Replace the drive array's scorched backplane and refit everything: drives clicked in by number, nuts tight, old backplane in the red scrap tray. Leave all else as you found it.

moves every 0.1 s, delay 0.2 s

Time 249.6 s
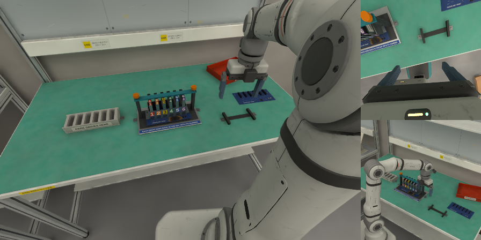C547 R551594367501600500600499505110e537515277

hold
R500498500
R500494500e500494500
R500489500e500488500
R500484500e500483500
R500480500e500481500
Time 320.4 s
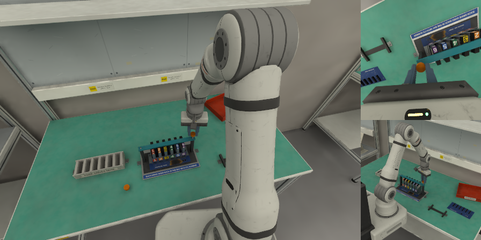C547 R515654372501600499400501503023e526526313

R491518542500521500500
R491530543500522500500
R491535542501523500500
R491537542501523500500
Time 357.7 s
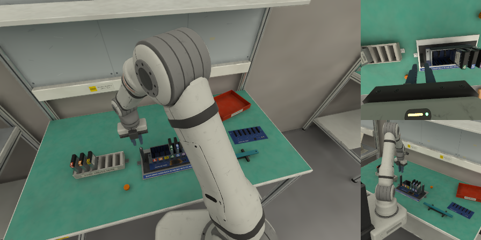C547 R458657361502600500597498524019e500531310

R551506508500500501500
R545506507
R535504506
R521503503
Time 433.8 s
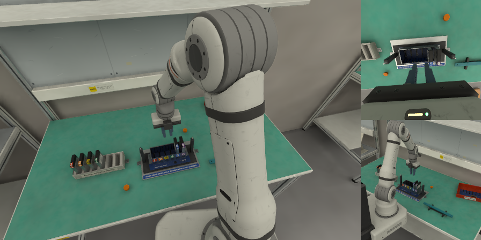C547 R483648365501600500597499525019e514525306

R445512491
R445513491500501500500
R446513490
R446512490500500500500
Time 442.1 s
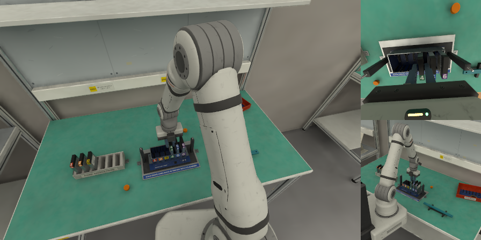C547 R488668365500600498597501525019e510532318

R500476500
R497463499
R490456498500500500503
R475463496
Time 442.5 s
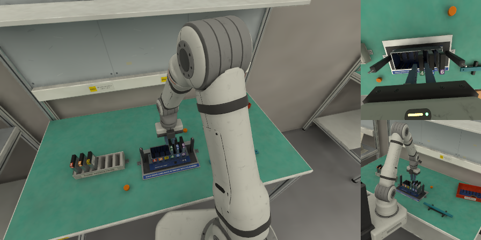C547 R487661365500600499597501525019e512530315

R460476493500500499500
R451492492
R449503492500500499500
R449508491
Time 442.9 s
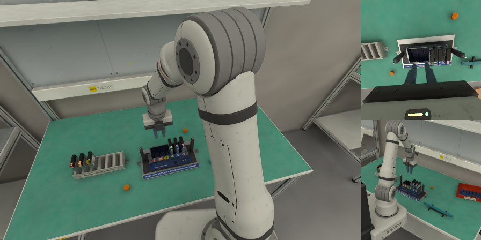C547 R475647363501600499597500525022e512525305

R448508491
R448507491501500500500
R448507491
R448508491500500499500
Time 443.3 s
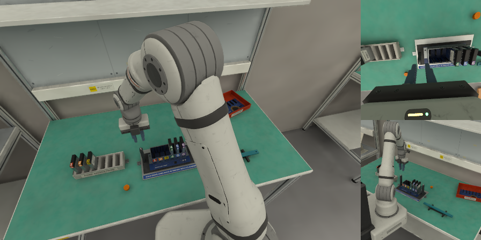C547 R452650360502600499597498525022e500530307

R448508491
R449507491
R449507491501500500500
R449507491
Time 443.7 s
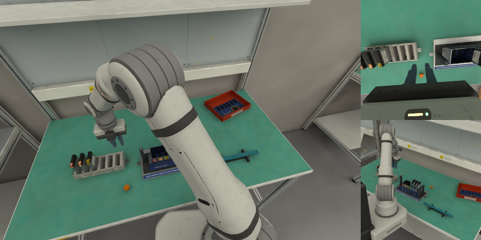C547 R429654356504600500597497524022e486537308

R448508491
R449509492500500500500
R453511492
R468517494501500500500
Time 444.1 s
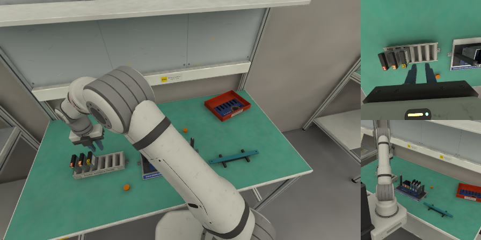C547 R407657352504600501597496524022e473548308

R484520497
R495514500500500500500
hold
hold
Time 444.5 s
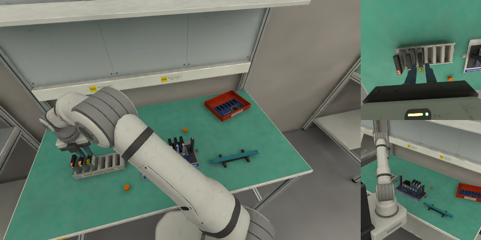C547 R395665350505600501597495524022e462560308

hold
hold
R501506500501500500500
R501512500
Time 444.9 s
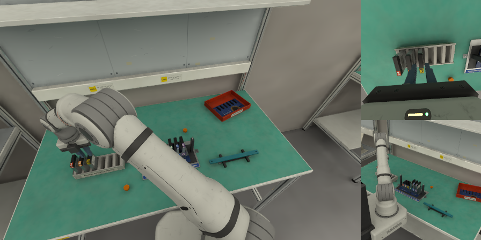C547 R395665350505600501597495524022e462560308

R501518501
R501519501
R501513500
R500504500
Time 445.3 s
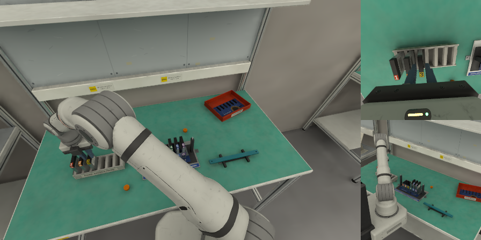C547 R395670350505600502597495524022e461562309

hold
R500500500500500500478
hold
hold
hold
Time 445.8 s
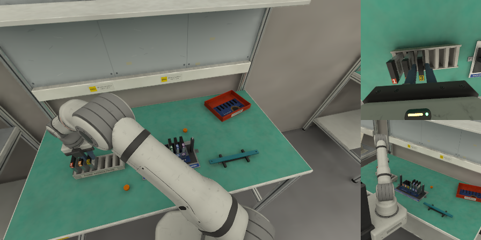C547 R395673350505600502597495524022e460564310

hold
hold
R500497500
R500488500
R499476499
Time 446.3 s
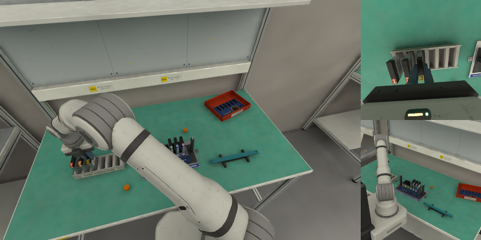C547 R395673350505600502597494524013e460563309

R499461499
R499451498
R504447499
R512451501
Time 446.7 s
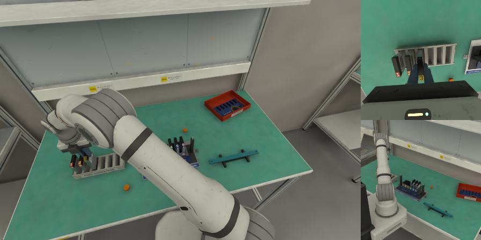C547 R395663350505600502597495524013e463559308

R527461504
R541473506
R549485508500500501500
R551493508
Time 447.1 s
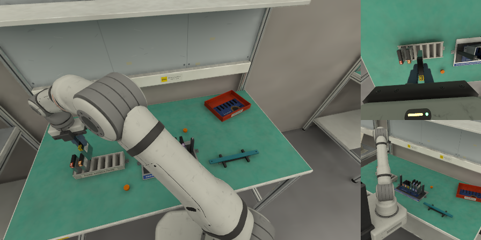C547 R401643351505600502597495524013e471547305

R551496508499500500500
R552496509499500500500
R552496509
R552496508500500501500
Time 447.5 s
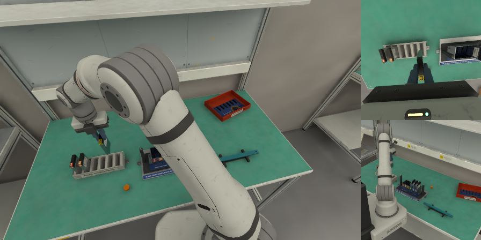C547 R422639354503600502597496524013e486535303

R551496508
R552496508499500500500
R552496508499500500500
R551496509
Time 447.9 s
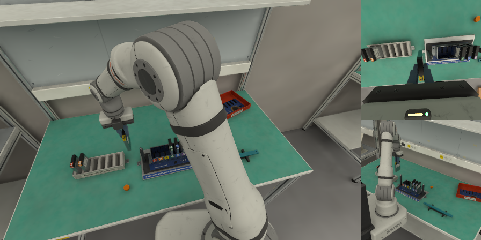C547 R445637358502600501597498524013e499528302

R551499509500500500500
R549506508499500501500
R540521507
R529534505
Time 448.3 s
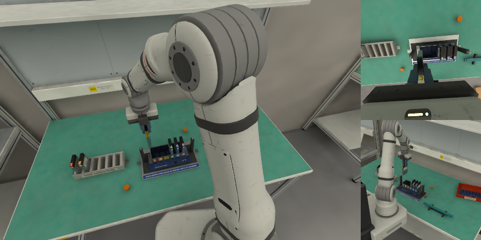C547 R467636362501600500597499524013e511523300

R515535503
R505527501
R501514499
R500504499
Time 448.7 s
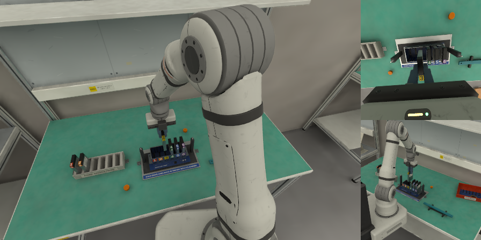C547 R481648364500600499597500524013e513525305

hold
hold
R500505501501500501500
R500510501
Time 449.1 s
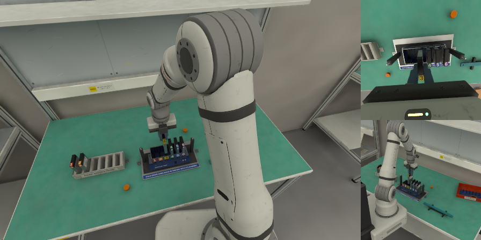C547 R481652364500600499597500525013e512526307

R500514501
R499516501
R500518500
R500518500
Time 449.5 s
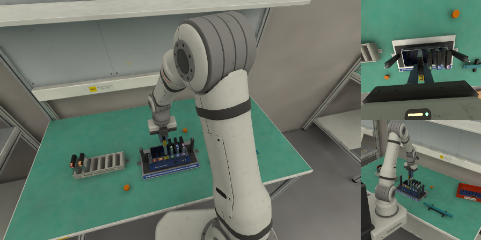C547 R481657364500600500597500525013e511527310

R500518500
R500517501
R500515501
R500512501
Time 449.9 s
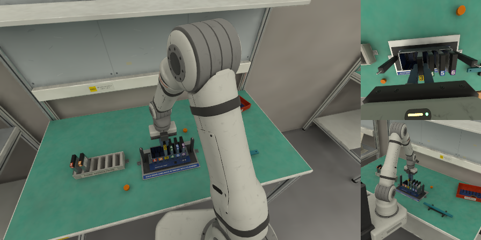C547 R481665364499600500597500525013e508531315

R500511501
R500513502
R500514502
R500513502
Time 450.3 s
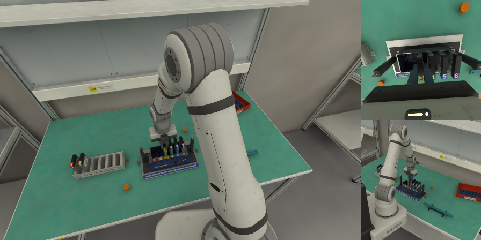C547 R480669365500600500597500525013e506533318

R500505502
R500498501
R500496501
hold
hold
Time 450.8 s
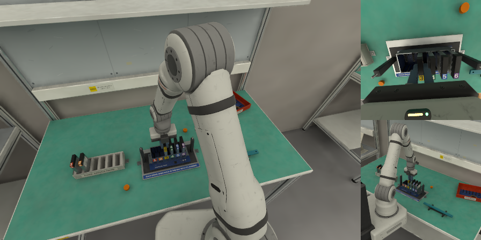C547 R481668364500600500597500525013e507533317

R500498502
R500500502500500500510
R500501502500500500506
hold
R500500500
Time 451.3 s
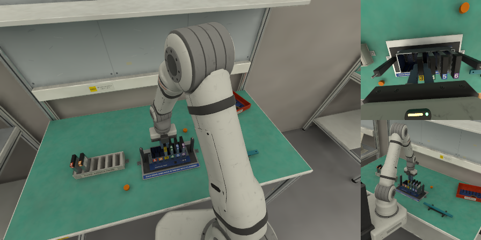C547 R481668364500600500597500525013e507533317

hold
hold
R500498500
R500488499
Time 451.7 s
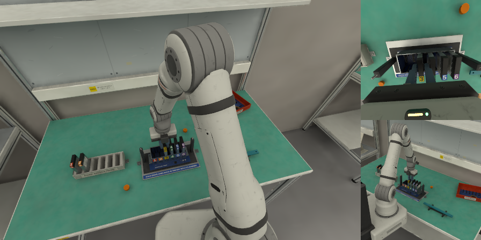C547 R481669364500600500597500525019e507533317

R500476499
R499462499
R494454499500500500503
R480459495
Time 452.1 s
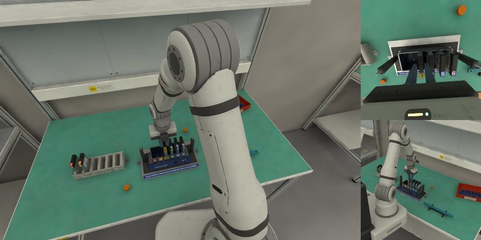C547 R481663364500600500597500525019e509530314

R465472492
R454490492500500499500
R450504492
R449511491500500499500
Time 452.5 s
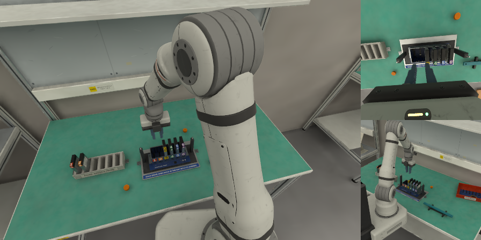C547 R472647362500600500597500525022e510525304

R448512491
R448512491
R449512491500500500500
R449512491500500499500
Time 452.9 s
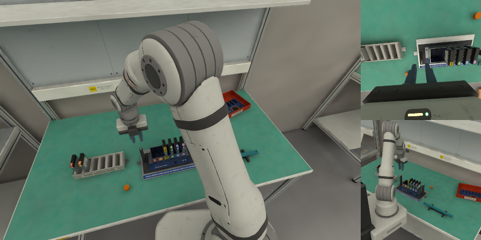C547 R450650359502600501597498524022e498530306

R448512492
R449512491500500500500
R449512491500500500500
R449512491
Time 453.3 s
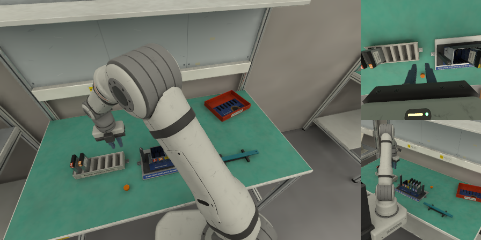C547 R428655355503600501597497524022e483539308

R449512491500500500500
R449512491500500499500
R451512492
R460510493
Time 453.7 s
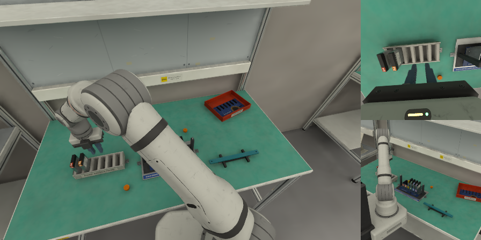C547 R405661351504600501597496524022e469551308

R471506495
R485502497
hold
R500500500
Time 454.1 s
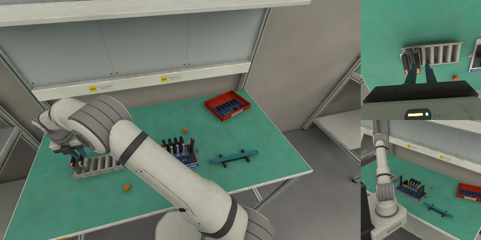C547 R388665348505600501597495524022e458565308

hold
R500501500
R501505500501500499500
R501510501
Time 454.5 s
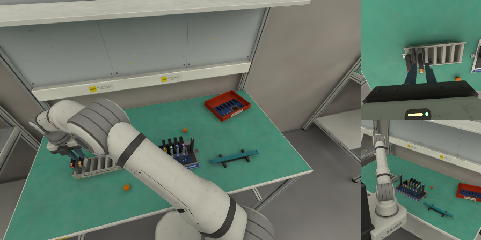C547 R386665348505600501597495524022e458566308

R500516500
R501519501
R501513500
R500504500
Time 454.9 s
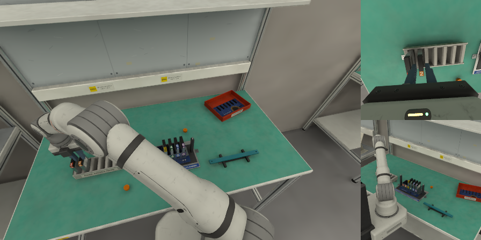C547 R387669348506600502597494524022e457568308

hold
R500500500500500500478
hold
hold
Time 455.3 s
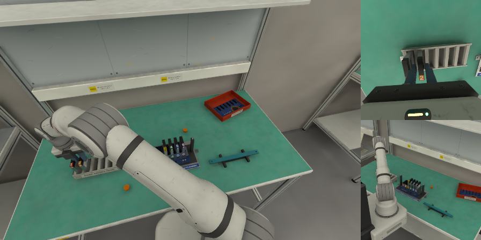C547 R387673348506600502597494524022e456569308

hold
R500497500
R500488500
R499476500
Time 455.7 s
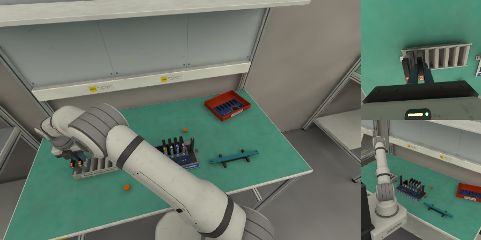C547 R387673348506600502597494524013e456570308

R499461499
R499451499
R506448500
R517453502
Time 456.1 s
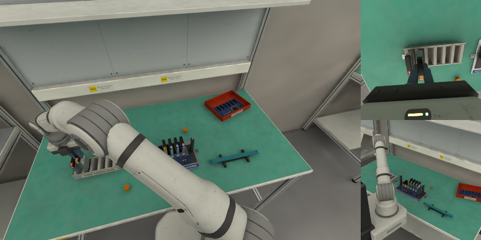C547 R386663348506600502597494524013e458565307

R531464505
R543476507499500500500
R549487508499500501500
R551493508
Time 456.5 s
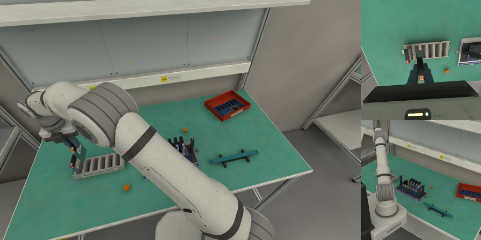C547 R393644349505600502597494524013e466552305

R552495508
R552494509500500500500
R551494509
R551494508500500501500
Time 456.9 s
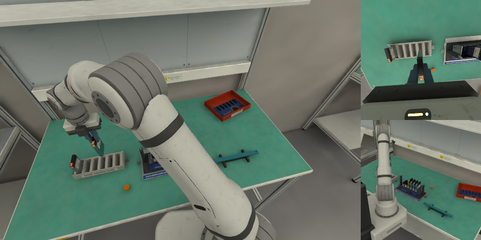C547 R415640353504600501597496524013e481539304

R551495508
R552495509
R552495509499500500500
R551495508
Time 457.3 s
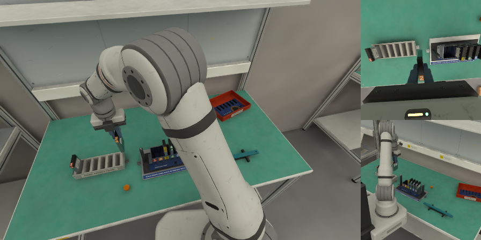C547 R438638356502600501597498525013e495530302

R551498508500500500500
R549504508500500501500
R540519507
R529533506
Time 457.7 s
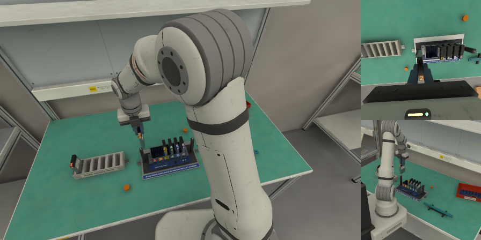C547 R460636360502600500597498525013e507524300

R515535503
R505527501
R501514500
hold
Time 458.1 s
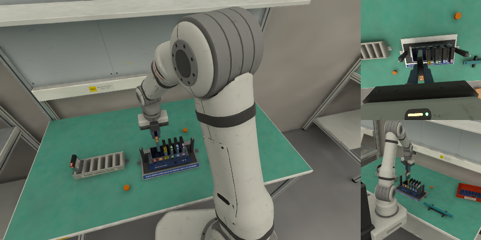C547 R474648362501600500597499525013e510525304

hold
R500499499
hold
hold
R500506500500501500500
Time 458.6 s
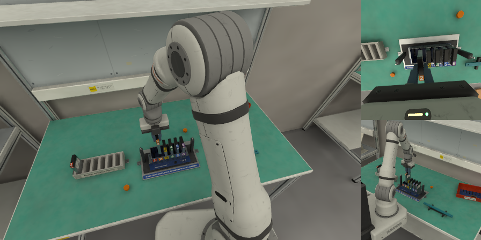C547 R474652362501600500597499525013e509527307

R500512500500501501500
R500516500
R500517500
R500518500
